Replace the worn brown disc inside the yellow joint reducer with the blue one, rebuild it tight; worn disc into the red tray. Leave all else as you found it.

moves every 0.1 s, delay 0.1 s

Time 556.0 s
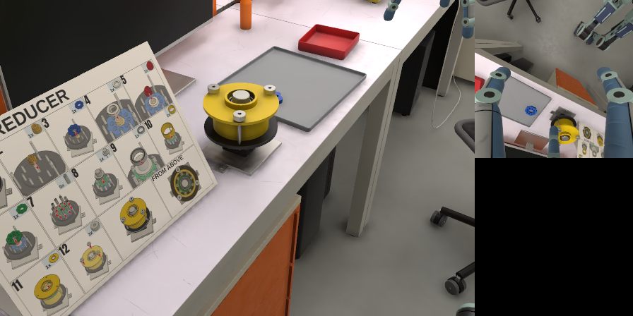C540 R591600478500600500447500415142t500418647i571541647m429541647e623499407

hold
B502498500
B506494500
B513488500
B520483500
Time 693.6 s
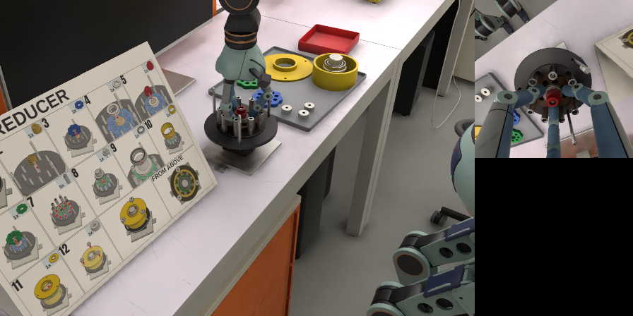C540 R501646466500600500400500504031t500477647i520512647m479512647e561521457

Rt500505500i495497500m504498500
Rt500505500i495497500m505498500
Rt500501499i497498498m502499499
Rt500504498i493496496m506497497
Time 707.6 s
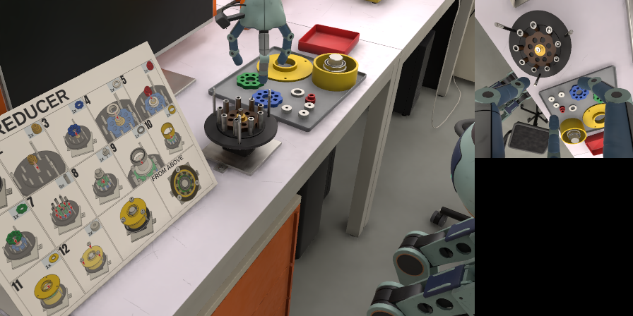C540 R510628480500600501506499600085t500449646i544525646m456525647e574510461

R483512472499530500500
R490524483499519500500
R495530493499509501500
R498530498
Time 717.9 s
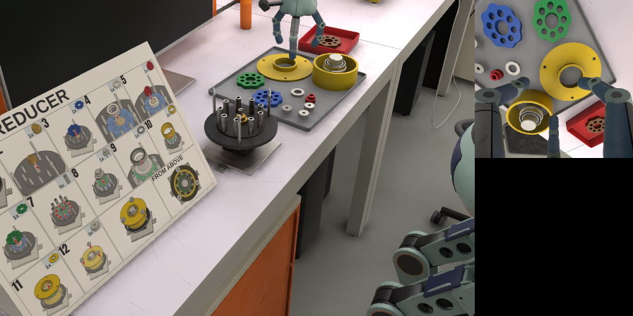C540 R534649545500600501518499598086t500449647i543525646m456525647e576528495

R468504449499483500500
R472506457500486500500
R479510466500489500500
R487516479499493500500
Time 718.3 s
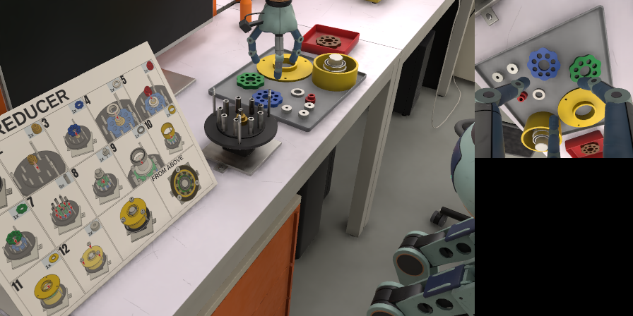C540 R521650523500600501493499600086t500449647i543525646m456525647e569526485

R494520490499497500500
R498514497
hold
hold
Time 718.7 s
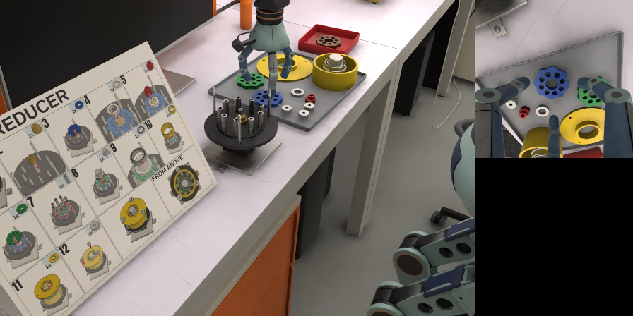C540 R517657517501600500487500599086t500449647i543525646m456525647e565530483

hold
R500511499500498500500
R501521497500496500500
R501523498
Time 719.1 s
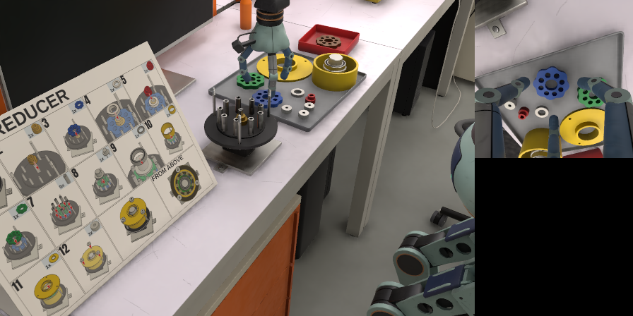C540 R517659517500600500486500599086t500449647i543525646m456525647e564531484

R500519500500499501500
R500512500
hold
hold
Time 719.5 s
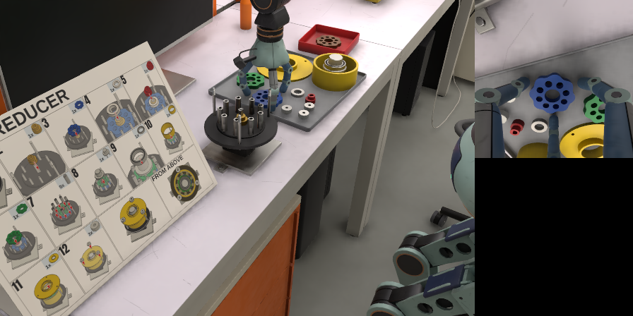C540 R517667516500600500483500599086t500449647i543525646m456525647e562536486

Rt500505500i496497500m505498500
hold
Rt500505500i496497500
Rt500505500i496498500m504497500
Rt500505500i496498500m504497500
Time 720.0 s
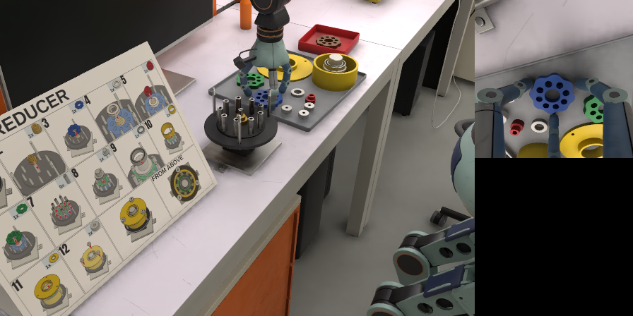C540 R518667516500600500483500599078t500453647i540523646m459524646e562536486

Rt500505500i496498500m504497500
Rt500505500i496498500m504498500
Rt500501500i499500500m504498500
Rm504498500
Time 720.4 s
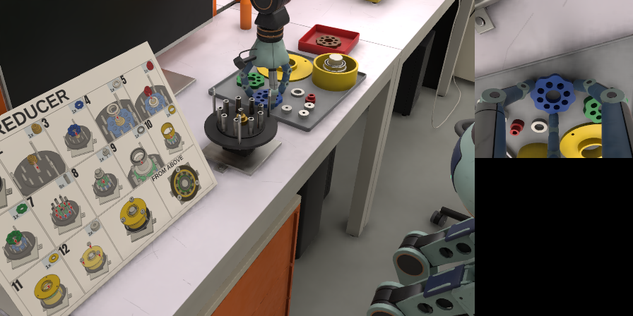C540 R518667516500600500483500599069t500458647i537522647m463521647e562536486

Rt500503499i496497499
Rt500508499i492495499m507496499
Rt500511497i487492497m511494497
Rt500510498
Rm511493498
hold
Ri489492498
hold
R500498500
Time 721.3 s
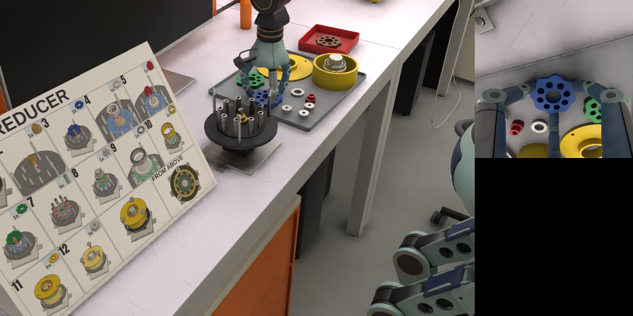C540 R518667516500600500483500599066t500460646i536521646m464521646e562536486

R500488499
R499475497500501500500
R497463490500504500500
R495455482500508500500
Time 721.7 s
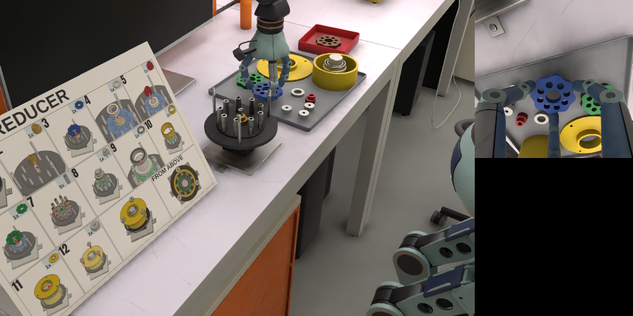C540 R517659515500600500484500599066t500460647i536521647m464521646e564532484

R492452476500510500500
R491452472500512499500
R491456473499512499500
R492463476499510500500
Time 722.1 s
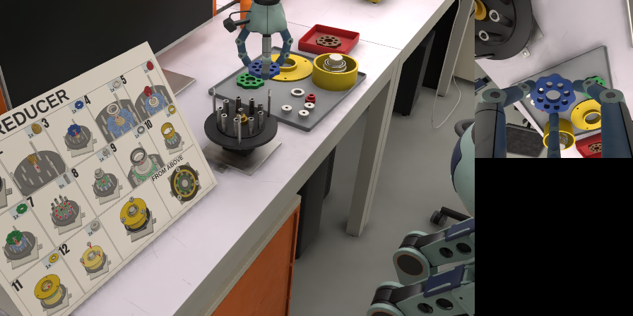C540 R514639505500600501500499600066t500460647i536521647m464521646e570519474

R493474481499508500500
R494484483500507500500
R493492479500509500500
R490497471499513500500
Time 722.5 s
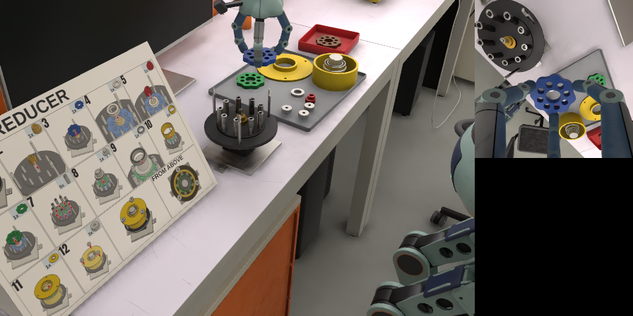C540 R511629496499600501513500599066t500460647i536521647m464521646e574513468

R486499460499517500500i490491497
R484499453500520500500
R485499454500519500500
R487502460499517500500
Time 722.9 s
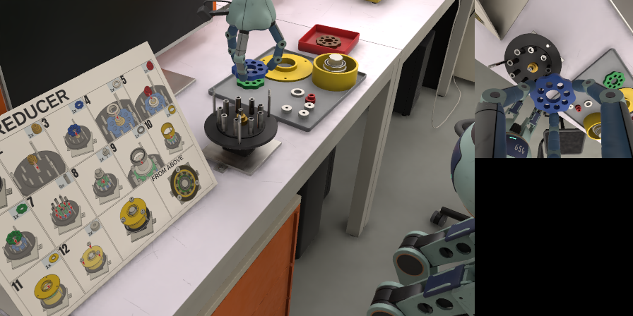C540 R506628478500600501538500592066t500459647i536520647m464521646e572512461

R490513471499513500500
R494524482500508500500m509493498
R497527491500504500500
R499522497
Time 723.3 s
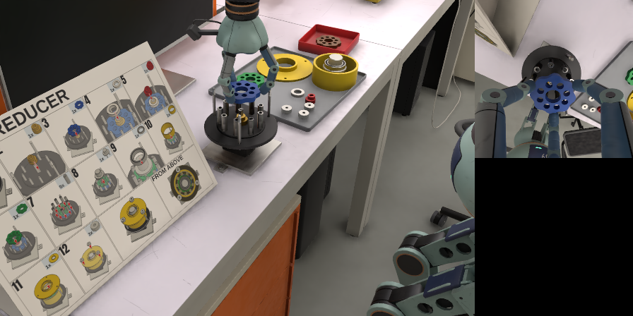C540 R502635467501600500553499585066t500459647i536520646m464521646e568515457

R500512500
hold
hold
R501500500
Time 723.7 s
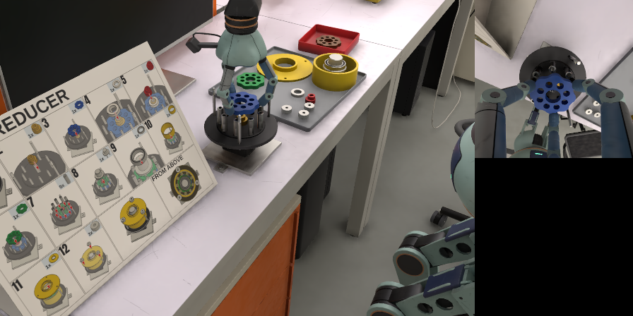C540 R502640467500600500554500584066t500459647i536520646m464520646e565517457

hold
hold
R501501501500501500500
R501503501
R500504500m509492497
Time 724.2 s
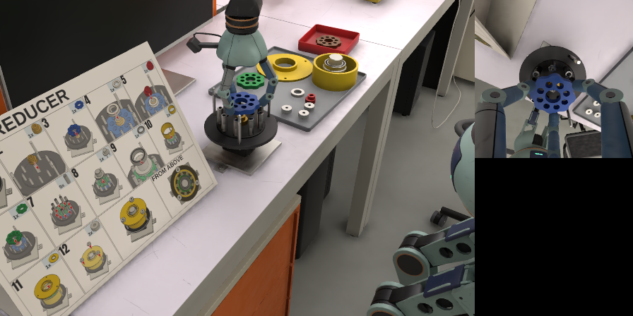C540 R502640467500600500554500584066t500459647i536520646m464520646e565517457

R500504500
R500504500
hold
hold
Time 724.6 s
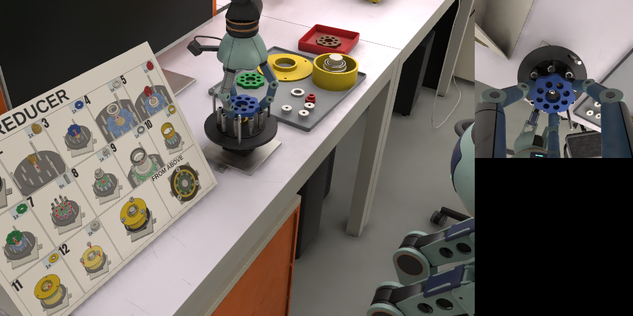C540 R502642467500600500554500584066t500459647i536520646m464520646e564518457

hold
R500505500
R500511500
R500513500500499500500
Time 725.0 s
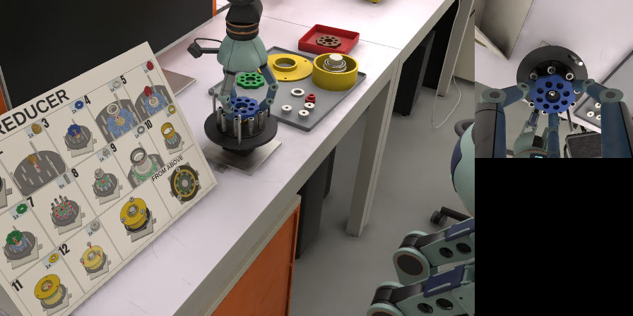C540 R502643467500600500554500584066t500459647i536520646m464520646e563519458

R500512500
R500507500
hold
hold
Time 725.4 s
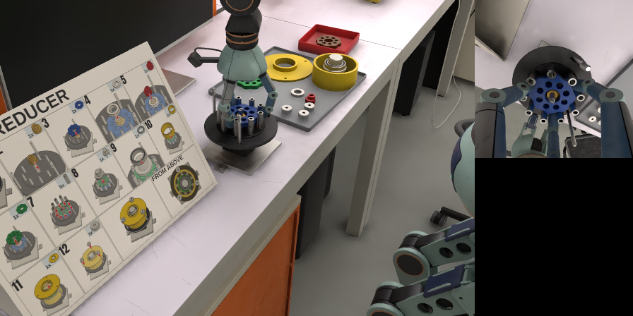C540 R502647467500600500554500584066t500459647i536520646m464519646e561521458

hold
R501500501
R501501501500501500500
hold
R500502501
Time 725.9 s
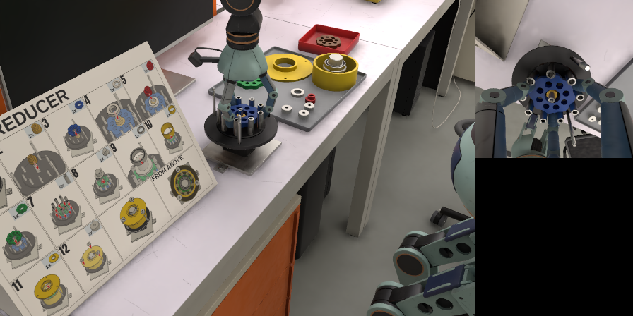C540 R502647467500600500554500584066t500458647i536519646m464519646e561521458

R500503501i490494498m508493499
R501503500
R501502500
hold
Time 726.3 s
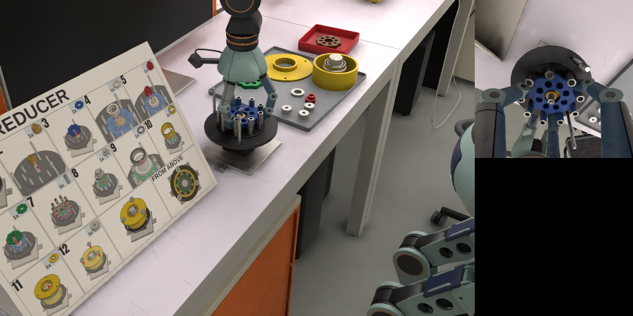C540 R502648467500600500554500584066t500458647i536519646m464519646e561522458

hold
hold
R500504500
R501507500
R501505500
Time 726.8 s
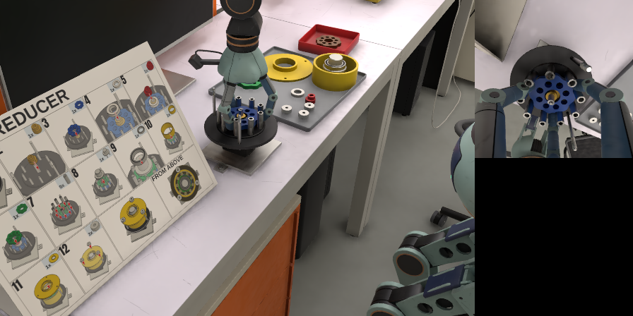C540 R502649467500600500554500584066t500458647i536519646m464519647e560522458

R501502500
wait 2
Rt500506499i495497499m504497499
Rt500499500i499500500m500500501
Rt500498500i502501500m498501500
Rt500496500i503502500m496502500
Rt500492500i508506500m491506500
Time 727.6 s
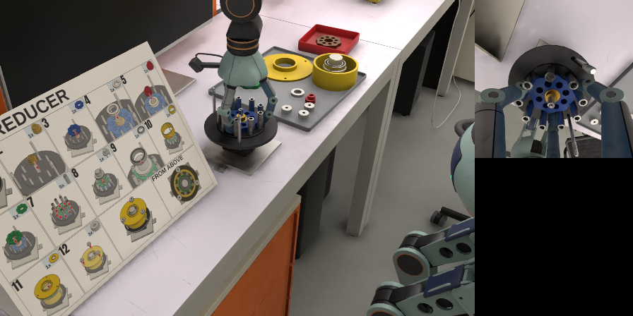C540 R503650467500600500554500584069t500456647i538519646m464519647e560523458

Rt500491500i508507500m490507500
Ri508507500m490507500
Ri503503500m496503500
Rt500501500i499500500m501500500
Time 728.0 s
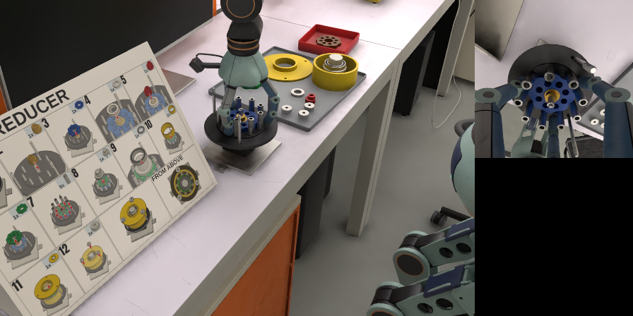C540 R503650467500600500554500584088t500447647i545525646m455525647e560523458

hold
R500494500t500502500
R500485500t500502499
R500477500t500501500
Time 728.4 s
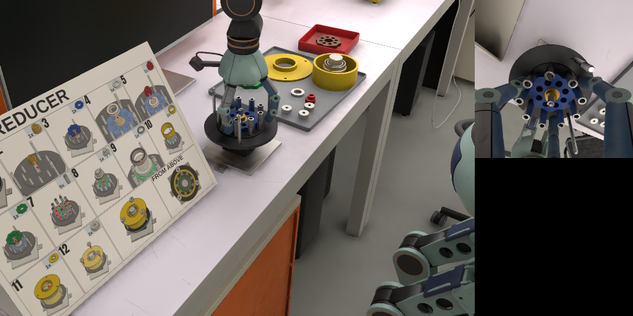C540 R503649467500600500554500584087t500448647i545526646m455525647e560522458

R500471500
R500468500
R500470500
R500480500
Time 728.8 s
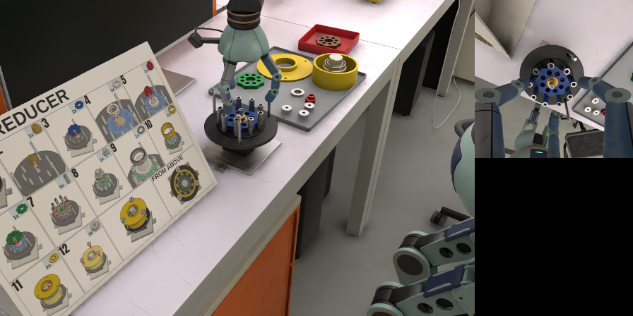C540 R503636467500600500554500584086t500449647i545525646m455525647e566516457

R500491500
hold
hold
hold
R502492504500496500500t500512500i489494500m510494500
